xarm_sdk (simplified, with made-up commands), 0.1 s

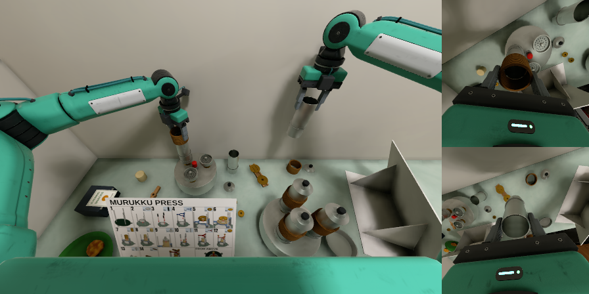R 589 -302 442, -1 0 -100, -10 -99 0, 55. L 595 174 307, 0 0 -100, -60 -80 0, 66. Base. Head 0 47. Camera 136 -1 720, 68 0 -73, 0 -100 0
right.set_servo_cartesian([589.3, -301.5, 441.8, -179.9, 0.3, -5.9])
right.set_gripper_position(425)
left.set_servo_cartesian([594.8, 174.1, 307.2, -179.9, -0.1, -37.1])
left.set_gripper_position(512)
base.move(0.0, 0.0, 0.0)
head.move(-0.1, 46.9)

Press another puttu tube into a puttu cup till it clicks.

right.set_servo_cartesian([589.4, -301.4, 442.4, -179.9, 0.3, -5.9])
right.set_gripper_position(347)
left.set_servo_cartesian([595.0, 173.6, 276.2, -180.0, -0.1, -37.1])
left.set_gripper_position(511)
